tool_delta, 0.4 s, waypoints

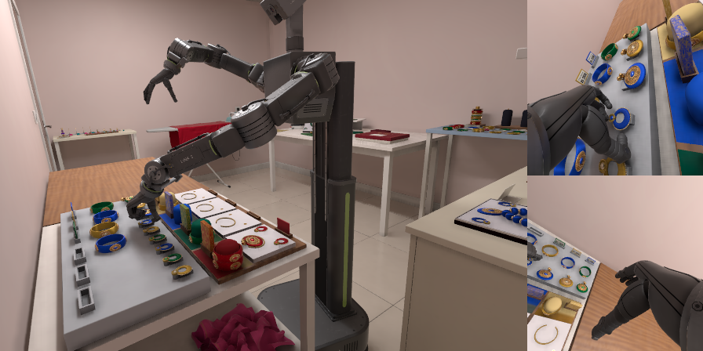R -384 4 1139, 0 100 0, -94 0 -34, 81, tips 13 -10 103, 18 89 104, 3 90 105, -11 90 102, -24 88 86. L -381 362 836, 0 100 0, 94 0 -33, 31, tips 13 -9 91, 13 -70 91, 6 -36 63, -8 -34 55, -18 -33 50. Base. Camera 378, -1 27 96, 100 5 0

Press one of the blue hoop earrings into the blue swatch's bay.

R500500500500500500500 L502499500500500500501t500500500i500500500m500500500r500500500l500500500 B500500500
